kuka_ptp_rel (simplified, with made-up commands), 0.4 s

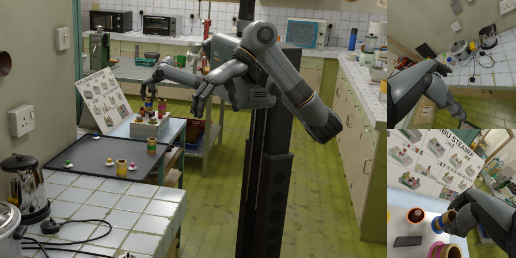R joints -33 22 47 115 26 -69 25, 207 -686 156, 1 -1 -100, 50 -87 1, 32, tips 17 21 123, 26 69 125, 6 71 124, -14 42 57. L joints -13 63 55 131 81 -102 16, 381 471 457, 0 0 -100, -100 0 0, 96, tips 17 13 122, 29 -106 123, 6 -107 125, -18 -107 121. Torso joints 798. Base. Camera 879 1476 791, -38 -87 -33, -92 38 5

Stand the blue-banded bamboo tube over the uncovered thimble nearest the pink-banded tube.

R: PTP_REL {A1 0.08, A2 -0.31, A3 -0.33, A4 -0.45, A5 -0.34, A6 0.65, A7 -0.11}
R: GRIP(31.0)
R: SET_thumb({thumb_x -1.2, thumb_y -18.5, thumb_z 3.7})
R: SET_index({index_x 1.0, index_y 9.6, index_z 2.0})
R: SET_middle({middle_x 0.0, middle_y 9.6, middle_z 3.0})
